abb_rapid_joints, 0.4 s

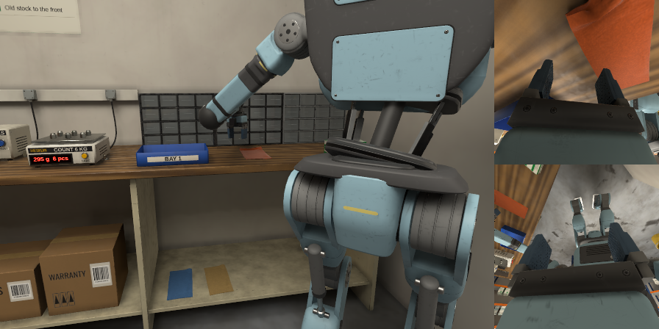R joints 132 1 -96 73 -49 97 -108, 502 97 1495, 0 0 -100, 0 -100 0, 94. L joints -7 52 24 83 52 -98 -18, 408 767 944, 1 -3 -100, 3 -100 3, 70. Torso joints 411. Camera -863 -145 1162, 81 54 -23, 56 -83 0
T_ROB_R: MoveAbsJ [131.5,1.3,-96.4,73.1,-48.7,97.3,-107.9], vmax, fine, tool0;
T_ROB_R: g_MoveTo 94.0;
T_ROB_L: MoveAbsJ [-6.8,51.9,24.1,83.5,51.9,-98.3,-18.2], vmax, fine, tool0;
T_ROB_L: g_MoveTo 69.7;
Set_torso [411.4];

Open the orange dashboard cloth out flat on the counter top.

T_ROB_L: MoveAbsJ [-10.8,46.8,29.3,91.2,48.7,-101.3,-2.1], vmax, fine, tool0;
